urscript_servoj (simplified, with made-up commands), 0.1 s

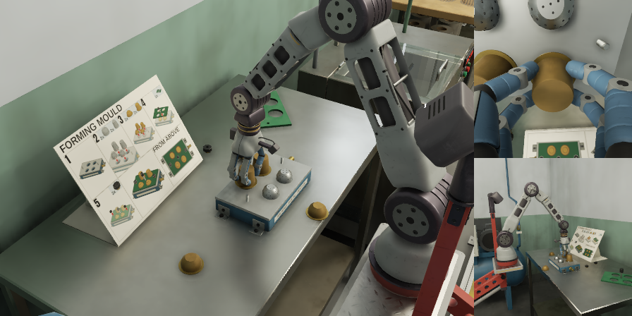R joints 10 26 119 0 33 -99, 748 -81 88, 4 -1 -100, 0 100 -1, 28, tips 19 -22 146, 18 22 146, -18 22 146, -18 -23 146. Torso joints 430. Base. Camera 185 892 981, 42 -68 -60, -85 -52 0
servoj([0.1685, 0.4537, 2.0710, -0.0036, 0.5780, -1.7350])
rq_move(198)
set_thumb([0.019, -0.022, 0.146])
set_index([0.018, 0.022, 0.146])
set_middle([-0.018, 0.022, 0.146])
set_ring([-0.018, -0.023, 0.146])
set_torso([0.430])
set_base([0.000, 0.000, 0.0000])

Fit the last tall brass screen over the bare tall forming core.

servoj([0.1683, 0.4705, 2.0767, -0.0039, 0.5543, -1.7344])
rq_move(227)
set_thumb([0.019, -0.015, 0.144])
set_index([0.018, 0.012, 0.143])
set_middle([-0.018, 0.011, 0.143])
set_ring([-0.018, -0.012, 0.143])
set_base([0.000, 0.000, -0.0001])
